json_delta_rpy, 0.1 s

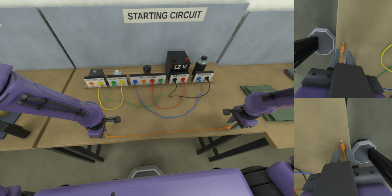R 320 -483 937, 0 -10 -99, -100 1 0, 24. L 336 199 937, 2 10 -100, 100 -9 1, 24. Base. Head -5 53. Camera 124 -7 1486, 60 -5 -80, -9 -100 0

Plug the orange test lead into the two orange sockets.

{"right": {"position": {"x": 0.0, "y": -0.1, "z": -7.9}}, "left": {"position": {"x": -0.1, "y": -0.2, "z": -8.8}}}
